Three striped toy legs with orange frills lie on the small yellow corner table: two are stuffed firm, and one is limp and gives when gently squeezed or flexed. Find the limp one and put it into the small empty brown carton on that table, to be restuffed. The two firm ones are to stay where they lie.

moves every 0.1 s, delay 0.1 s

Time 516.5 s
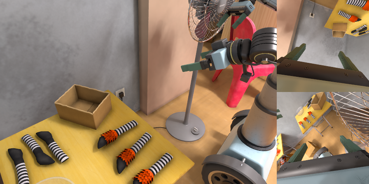C538 R603594494435565462477531592110e708584521 L542587400437552558431497427110e648580363

hold
L499500500499501500500
L496500501496503500495
L492500503492506500500
L488500505488510500494
L483499506485514500500
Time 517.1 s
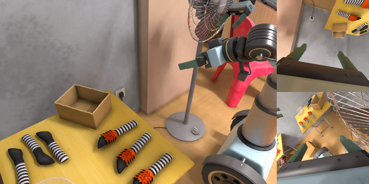C538 R603594494435565462477531592110e708584521 L538587401442558557425489435099e640580358

L480499506481516500495
L479499506479517500500
L478499506479517501494
L478499506480518501500
L478499506480518500495
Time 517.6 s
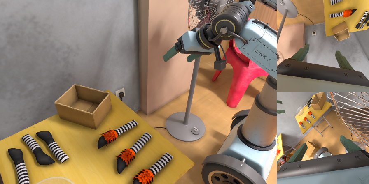C538 R603594494435565462477531592110e708584521 L527586405458578547409469471088e609574344

L478498506479517500500
L478498505479517500495
L478498505479518500500
L478497505479518501494
L477497505480517501500
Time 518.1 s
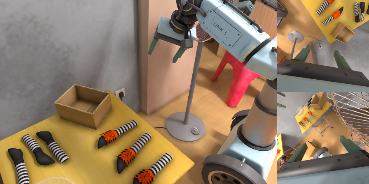C538 R603594494435565462477531592110e708584521 L514585407470593523407466516072e579557342

L477497505480517500495
L477496504480518500500
L476496503480518501494
L476497504480517501500
L476496505479518500496
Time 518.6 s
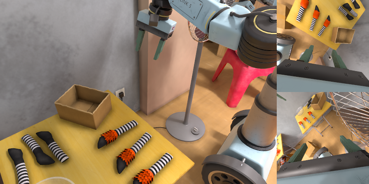C538 R603594494435565462477530592110e708584521 L501584409473596495419480555061e559544352

L477495506481517500500
L480495505484514501500
L486497503487511501500
L491498502492507501500
L495499502496504500500
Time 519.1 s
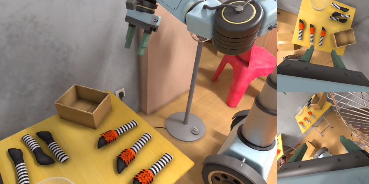C538 R603594494435565462477531592110e708584521 L492582411469592475435499576057e552545365

hold
hold
L500500500
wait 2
R500502500 L500502500
R500506500e500506500 L500506500e500506500
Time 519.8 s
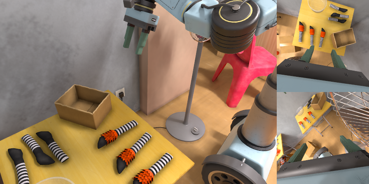C538 R603595494435565462477531592110e708584521 L491582411469591474436500577057e551545366

R500511500e500512500 L500511500e500512500
R500515500e499516500 L500515500e500516500
R500518500e500518500 L500518500e500518500
R500522500e501520500 L500522500e500520500
R500525500e501521499 L500525500e501521500
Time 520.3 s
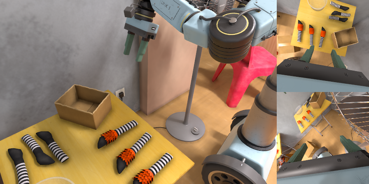C538 R603604494435565462477531592110e708593521 L491591411469591474436500577057e552554366

R500524500e501521499 L500524500e501521500
R500522500e501520500 L500521500e500521500
R500520500e500520500 L500520500e500520500
R500520500e500520500 L500520500e500520500
R500518500e499520500 L500519500e500520500
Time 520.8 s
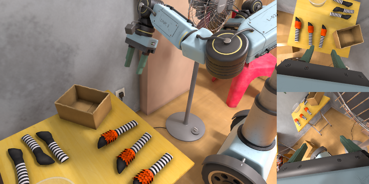C538 R603616494435565462477531592110e709604521 L491603411469591474436500577057e552565366

R500519500e500520500 L500519500e500520500
R500519500e500520500 L500519500e500520500
R500521500e500520500 L500520500e500520500
R500520500e500520500 L500520500e500520500
R500519500e500520500 L500519500e500519500
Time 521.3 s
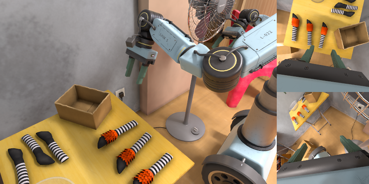C538 R603627494435565462477531592110e709616521 L491614411469591474436500577057e552576366

R500518500e500520501 L500518500e500519500
R500520500e500520500 L500520500e500520500
R500521500e500520500 L500520500e500520500
R500521500e500520500 L500521500e500520500
R500520500e500520500 L500520500e500520500
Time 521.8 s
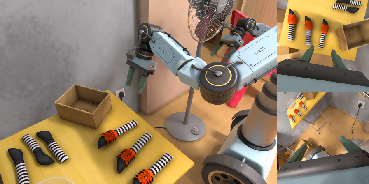C538 R603638494435565462477531592110e709627521 L491625411469591474436500577057e552587366

R500519500e500520500 L500519500e500519500
R500519500e500520500 L500519500e500520500
R500520500e500520500 L500520500e500520500
R500520500e500520500 L500520500e500520500
R500519500e500520501 L500519500e500520500
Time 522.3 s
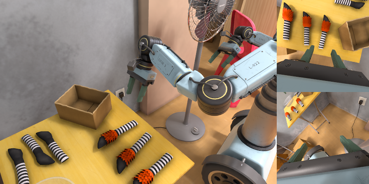C538 R603649494435565462477531592110e709638521 L491636411469592474436500577057e552598366

R500520500e500520500 L500520500e500520500
R500520500e500520500 L500520501e500520500
R500520500e500520500 L500520500e500520500
R500520500e500520500 L500520500e500520500
R500520500e500520500 L500520500e500520500
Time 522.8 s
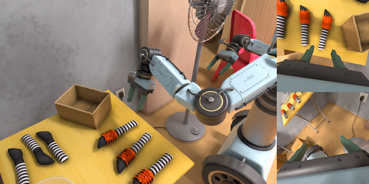C538 R603660494435565462477531592110e709649521 L491647411469591474436500577057e552610366

R500518500e499520501 L500518500e500519500
R500514500e498520502 L500514500e499518500
R500510500e498515501 L500510500e499513500
R500505500e499507500 L500505500e500507500
hold
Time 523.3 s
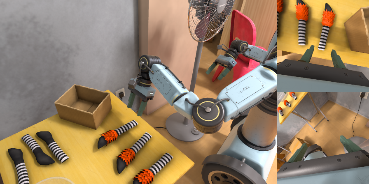C538 R603667494435565462477531592110e708657521 L491654411469591474436500577057e551618366

R500501500
L500502500
hold
hold
L498506498499500501496
L495512495499500502490
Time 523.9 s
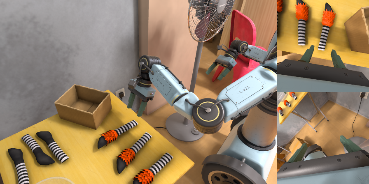C538 R603667494435565462477531592110e708657521 L491654411469591474436500577057e552618366

L491519492499500502500
L488525489498500502494
L487528489498500502500
L487527489498500503497
L490521491
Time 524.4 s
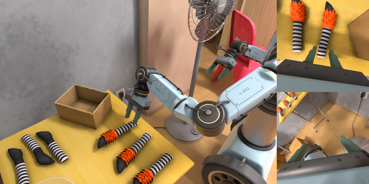C538 R603667494435565462477531592110e708657521 L485666406466589471436500577038e553621365

L494515494499500502500
L497507497
hold
hold
hold
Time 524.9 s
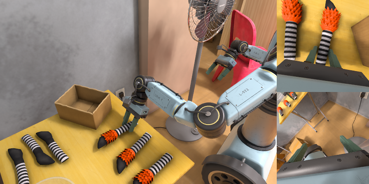C538 R603667494435565462477531592110e708657521 L483672403463588470436500577038e554622365

L500500500500500500497
L500500500500500500496
L500500500500500500497
hold
L500500500500500500497
hold
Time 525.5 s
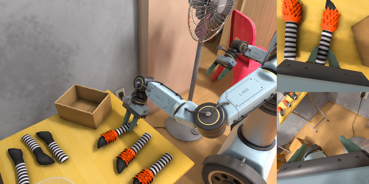C538 R603667494435565462477531592110e708657521 L483672403463588470436500577031e554622365

hold
L500500500500500500497
hold
hold
L500500500500500500497
hold
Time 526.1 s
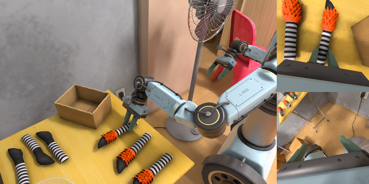C538 R603667494435565462477531592110e708657521 L483672404463588470436500577027e554622365

hold
L500500500500500500530
hold
hold
hold
hold
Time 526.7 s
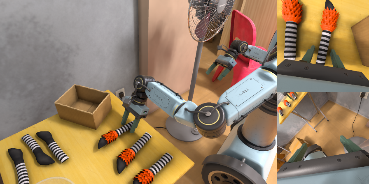C538 R603667494435565462477531592110e708657521 L483672404463588470436500577056e554622365

hold
L500497500
L500492500
L501483499
L504473496500499500500
L512474487500496500500
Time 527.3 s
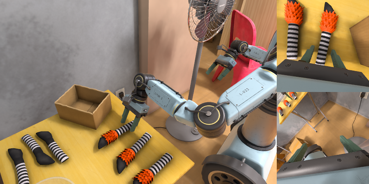C538 R603667494435565462477531592110e708657521 L483666403463588470436500576056e553620364

L523486474500493500500e507482470
L530497468500491499500
L529501468500491499500
L524502474500492500500
L516501482500495500500
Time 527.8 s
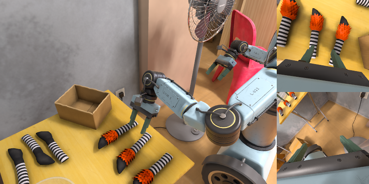C538 R603667494435565462477531592110e708657521 L496661389468588465426500567056e559609347

L509501491500497499500
hold
hold
hold
L500505498500500500496
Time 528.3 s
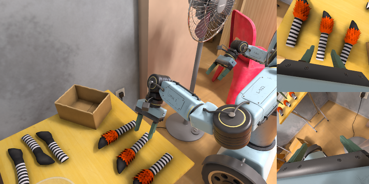C538 R603667494435565462477531592110e708657521 L500662386470588464423500564056e560607345

L500510496500499500487
L500517494
L500522494500499500495
L500519496
L500513497
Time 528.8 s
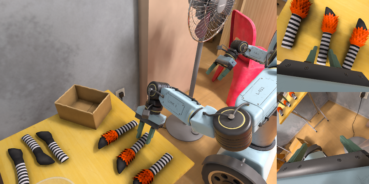C538 R603667494435565462477531592110e708657521 L500670383470588463422500563038e561609345

L500507499
hold
hold
hold
L500499500500500500497
L500500500500500500496
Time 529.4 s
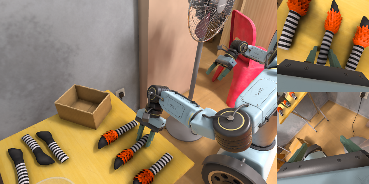C538 R603667494435565462477531592110e708657521 L500672383470588463422500563036e561610345

L500500500
L500500500500500500497
hold
L500500500500500500497
hold
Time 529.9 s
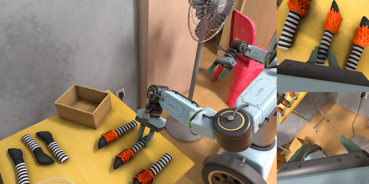C538 R603667494435565462477531592110e708657521 L500672383470588464422500563028e561610345

L500500500500500500497
hold
L500500500500500500497
hold
L500500500500500500497
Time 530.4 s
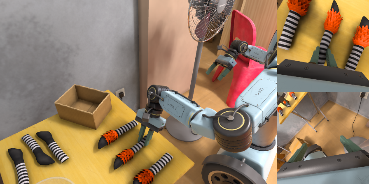C538 R603667494435565462477531592110e708657521 L500672383470588464422500563023e561610345

hold
L500500499500500500497
hold
L500500500500500500497
hold
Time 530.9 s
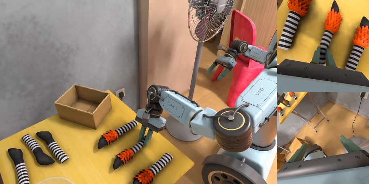C538 R603667494435565462477531592110e708657521 L500672383470588464422500563016e561610345

L500500500500500500497
hold
L500500500500500500497
hold
hold
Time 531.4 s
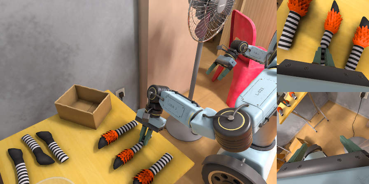C538 R603667494435565462477531592110e708657521 L500672383470588464422500563012e561610345

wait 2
L499495501500501500500
L499487502501502500500
L498475503501504500500
L496465504502506500500
L495456505503508500500
L495451505503509500500
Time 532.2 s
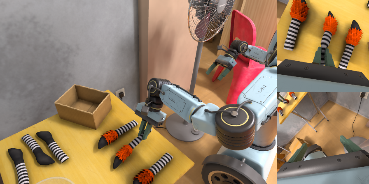C538 R603667494435565462477531592110e708657521 L498659384467589468427498569012e561599342

L494451507503509500500
L491453510503509500500
L484457516504510500500
L476464522504512500500
L469476529504512501500
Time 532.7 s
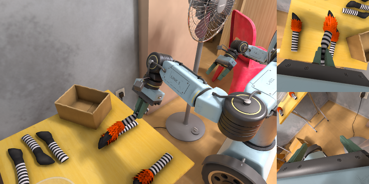C538 R603667494435565462477531592110e708657521 L492634390462591481442493581012e558598345

L466487534503511501500
L464494537503510501500
L463498537503510501500
L463500537503510501500
L462500537503509501500
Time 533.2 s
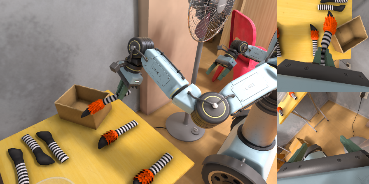C538 R603667494435565462477531592110e708657521 L473628409459591495459487590012e546608369

L462500537503509501500
L463500536503509501500
L466500533503509501500
L470500529502508501500
L478501521502505501500
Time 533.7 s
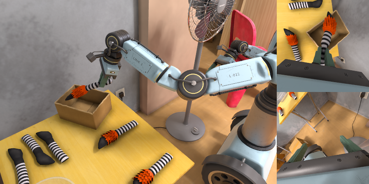C538 R603667494435565462477531592110e708657521 L454627428459591507476482595012e539599395

L486501513501503501500
L493501505
L498501501500500501500
hold
hold
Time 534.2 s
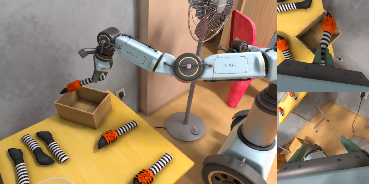C538 R603667494435565462477531592110e708657521 L449627433459591510480480596012e539596401

hold
L500500500
hold
hold
L499506500499501501500
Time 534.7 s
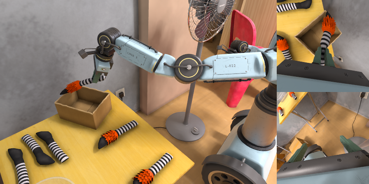C538 R603667494435565462477531592110e708657521 L449627433458590510480480596012e539596401

L497514499498501502500
L495524499496502503500
L493532499494503503500
L493535499493503503500
L495533499494502503500
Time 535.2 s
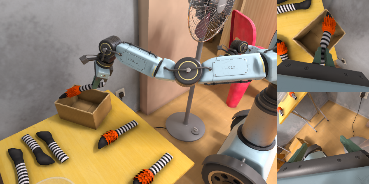C538 R603667494435565462477531592110e708657521 L446639432455589505484487598012e540601403

L497530500497502502500
L498527499499501501500
L499524500
L500523500
L500520500
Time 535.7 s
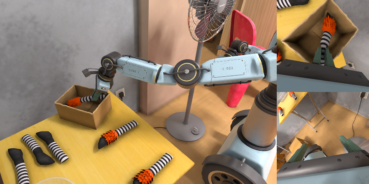C538 R603667494435565462477531592110e708657521 L445654432453588502486491599012e541605406

L500515500
L500507500
hold
L500500500
hold
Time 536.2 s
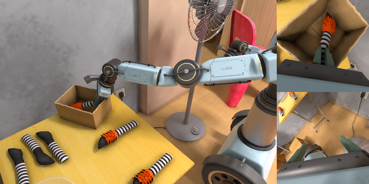C538 R603667494435565462477531592110e708657521 L445660432453588502486491599012e542605408

hold
hold
L500500500500500500521
hold
hold
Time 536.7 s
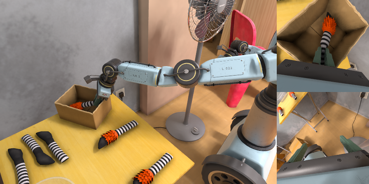C538 R603667494435565462477531592110e708657521 L445660432453588502486491599024e542605408

hold
L500497500
L500492500
L500484500
L500473500
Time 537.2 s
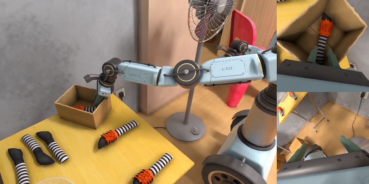C538 R603667494435565462477531592110e708657521 L445657432453588502486491599033e541605406

L502464499500500500522
L508460495e497497474
L515462492500500500540
L522467488500500500534
L523474488500500500531
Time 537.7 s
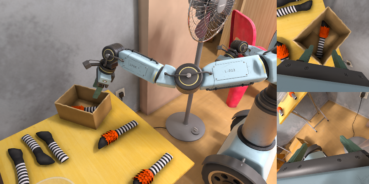C538 R603667494435565462477531592110e708657521 L450637429452588502486490599077e541605392

L517483491
L510491495
L504497498
L501500499
hold
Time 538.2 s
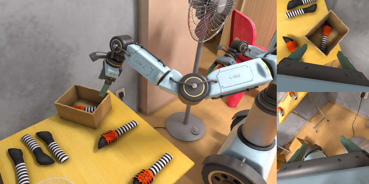C538 R603667494435565462477531592110e708657521 L456631426452588502486490599100e542606385

hold
hold
hold
hold
hold
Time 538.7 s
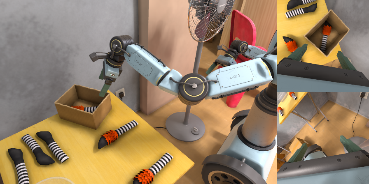C538 R603667494435565462477531592110e708657521 L456631426452588502486490599100e542606385

hold
hold
hold
hold
hold
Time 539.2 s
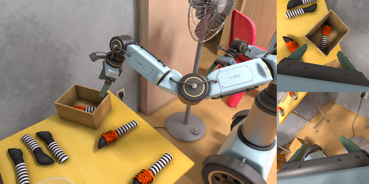C538 R603667494435565462477531592110e708657521 L456631426452588502486490599100e542606385

done
